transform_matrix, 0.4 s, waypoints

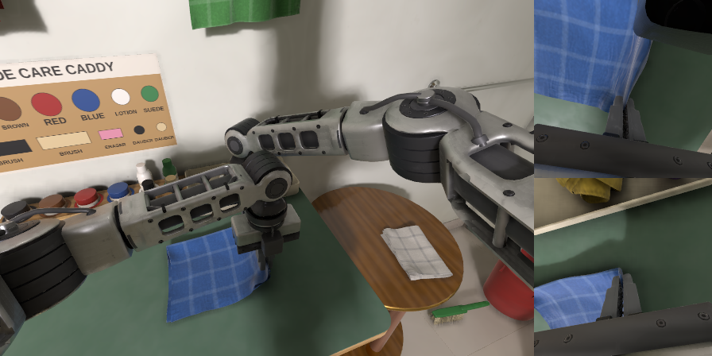R 548 -48 829, 0 1 -100, 14 -99 -1, 4. L 427 -64 828, 0 1 -100, 14 -99 -1, 4. Base. Head -10 37. Camera 126 -15 1264, 79 -14 -60, -17 -99 0
right matrix: 0.990 0.145 0.001 0.548 0.145 -0.989 0.010 -0.048 0.002 -0.010 -1.000 0.829; gripper: 0.004
left matrix: 0.989 0.145 -0.005 0.427 0.145 -0.989 0.013 -0.064 -0.003 -0.014 -1.000 0.828; gripper: 0.004
base: 0.000 0.000 0.000
head: -0.173 0.645

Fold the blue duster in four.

right matrix: 0.989 0.145 -0.003 0.548 0.145 -0.989 0.006 -0.047 -0.003 -0.006 -1.000 0.833; gripper: 0.000
left matrix: 0.990 0.144 -0.007 0.427 0.144 -0.989 0.012 -0.064 -0.005 -0.013 -1.000 0.833; gripper: 0.000
head: -0.173 0.643
